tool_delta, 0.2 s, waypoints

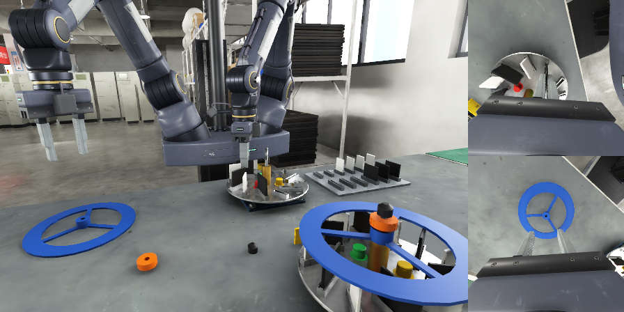R -341 124 499, 0 100 0, 59 0 80, 46. L 24 219 686, 0 100 0, 21 0 98, 3. Base. Camera 296, -1 28 96, 100 3 0

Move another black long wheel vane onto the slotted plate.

R499500499500500499500 L499500501500500500516 B500500500
